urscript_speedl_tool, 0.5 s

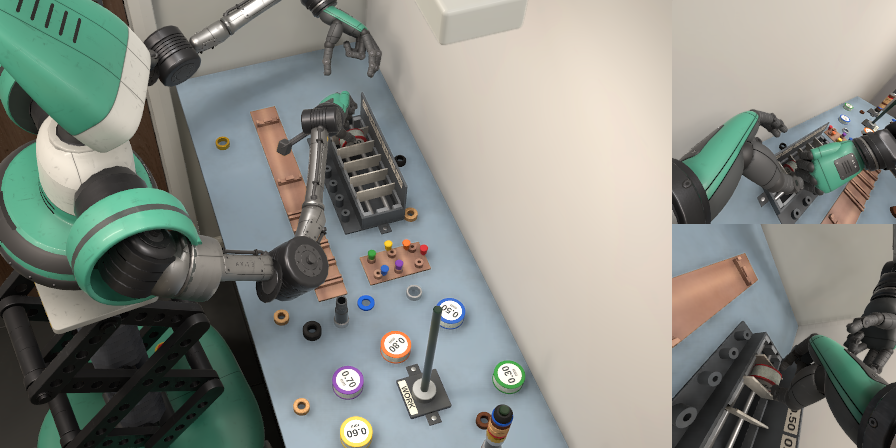R 23 1451 1328, 50 85 18, -30 -3 95, 16, tips 15 25 124, 16 66 126, 6 45 63, -11 42 56, -22 42 51. L 26 1340 1397, -3 65 -76, -100 0 4, 75, tips 15 -2 125, 24 -91 126, 6 -92 126, -10 -40 66, -21 -39 59. Base. Camera 1540, 0 80 60, 100 0 0

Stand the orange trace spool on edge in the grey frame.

speedl(in_tool([-0.007, 0.000, -0.066, 0.00, 0.00, 0.00]), a=5) # right
rq_move(216) # right
set_thumb([0.000, 0.000, 0.000]) # right
set_index([0.000, 0.002, 0.000]) # right
set_middle([0.000, -0.002, 0.009]) # right
set_ring([0.000, 0.000, 0.007]) # right
set_little([0.002, -0.002, 0.015]) # right
speedl(in_tool([0.000, 0.000, 0.000, 0.00, 0.00, 0.00]), a=5) # left
rq_move(56) # left
set_thumb([0.000, 0.000, 0.000]) # left
set_index([0.000, 0.000, 0.000]) # left
set_middle([0.000, 0.000, 0.000]) # left
set_ring([0.000, 0.000, 0.000]) # left
set_little([0.000, 0.000, 0.000]) # left
set_base([0.000, 0.000, 0.000])
